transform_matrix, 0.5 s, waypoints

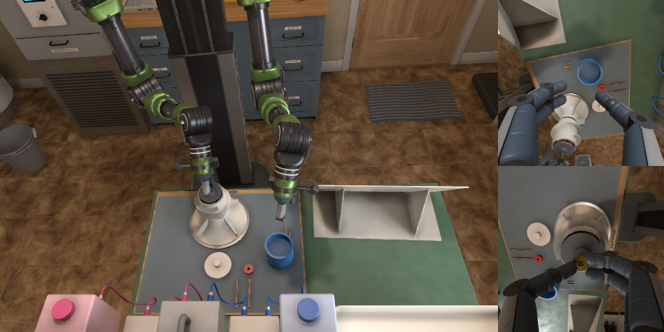R 462 36 1038, 2 -2 -100, -100 -7 -2, 10, tips 0 -14 130, 12 14 131, -12 13 131. L 582 267 1084, 0 0 -100, 94 -33 0, 42, tips 0 30 145, 12 -29 147, -12 -29 147. Base. Camera 1101 234 1983, -60 -6 -80, 2 100 -9
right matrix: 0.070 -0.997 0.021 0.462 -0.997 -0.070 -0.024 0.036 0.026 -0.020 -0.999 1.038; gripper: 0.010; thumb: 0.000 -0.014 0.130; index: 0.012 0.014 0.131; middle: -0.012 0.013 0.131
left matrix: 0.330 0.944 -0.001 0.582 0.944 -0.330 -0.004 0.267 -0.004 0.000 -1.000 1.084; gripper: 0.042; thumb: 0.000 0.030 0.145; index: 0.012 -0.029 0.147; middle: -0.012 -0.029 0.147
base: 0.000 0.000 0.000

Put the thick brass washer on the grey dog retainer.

right matrix: 0.070 -0.997 0.021 0.462 -0.997 -0.070 -0.026 0.036 0.027 -0.019 -0.999 1.023; gripper: 0.000; thumb: 0.000 -0.006 0.126; index: 0.012 0.007 0.128; middle: -0.012 0.006 0.128
left matrix: 0.334 0.942 0.003 0.582 0.942 -0.335 0.006 0.267 0.007 0.001 -1.000 1.084; gripper: 0.041
base: 0.000 -0.001 0.000
